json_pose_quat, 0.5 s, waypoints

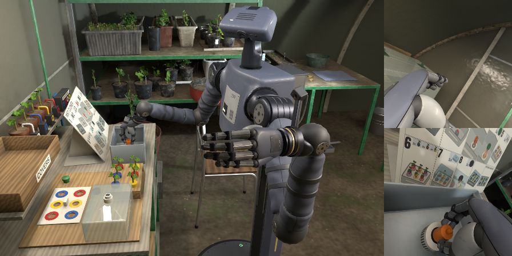R 476 -426 73, 0 0 -100, 65 -76 0, 24, tips 14 27 124, 24 66 125, 6 65 126, -10 41 57, -22 42 51. L 360 487 530, 86 -49 -13, -50 -79 -36, 96, tips 15 12 123, 21 -106 124, 4 -106 125, -13 -107 122, -28 -104 102. Base. Camera 564 1028 828, -25 -87 -43, -96 27 0
{"right": {"position": [0.476, -0.426, 0.073], "rotation": [0.001, 0.939, 0.344, 0.001], "gripper": 0.024, "thumb": [0.014, 0.027, 0.124], "index": [0.024, 0.066, 0.125], "middle": [0.006, 0.065, 0.126], "ring": [-0.010, 0.041, 0.057], "little": [-0.022, 0.042, 0.051]}, "left": {"position": [0.360, 0.487, 0.530], "rotation": [0.046, 0.680, -0.324, 0.656], "gripper": 0.096, "thumb": [0.015, 0.012, 0.123], "index": [0.021, -0.106, 0.124], "middle": [0.004, -0.106, 0.125], "ring": [-0.013, -0.107, 0.122], "little": [-0.028, -0.104, 0.102]}, "base": [0.000, 0.000, 0.000]}

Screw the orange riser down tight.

{"right": {"position": [0.476, -0.426, 0.072], "rotation": [-0.001, 0.755, 0.656, -0.002], "gripper": 0.031, "thumb": [0.014, 0.024, 0.124], "index": [0.024, 0.069, 0.125], "middle": [0.006, 0.069, 0.126], "ring": [-0.010, 0.041, 0.061], "little": [-0.021, 0.040, 0.055]}}
